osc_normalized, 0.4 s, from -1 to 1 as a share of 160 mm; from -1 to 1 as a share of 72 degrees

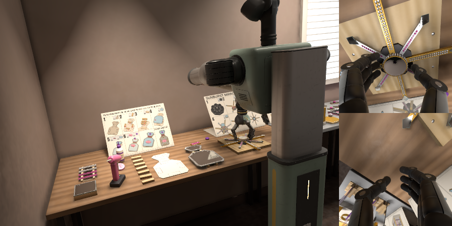R 429 -341 86, -1 1 -100, 70 71 0, 21, tips 0 -20 145, 23 18 146, 0 18 146, -23 19 147. L 372 -83 49, 0 0 -100, 33 94 0, 71, tips 0 45 145, 23 -43 146, 0 -43 146, -23 -42 146. Base. Camera -828 753 605, 92 -29 -25, -32 -94 -10

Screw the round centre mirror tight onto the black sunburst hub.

[0.000, 0.000, 0.000, 0.000, 0.000, 0.000, 0.67, 0.000, 0.000, 0.000, 0.000, 0.000, 0.000, 0.000, 0.000, 0.000, 0.000, 0.000, 0.000, 0.001, 0.000, -0.002, 0.002, 0.001, 0.564, -0.04, 0.000, -0.024, 0.000, 0.000, 0.030, 0.000, 0.000, 0.028, 0.001, 0.000, 0.022, 0.001, 0.000, 0.000, 0.000]
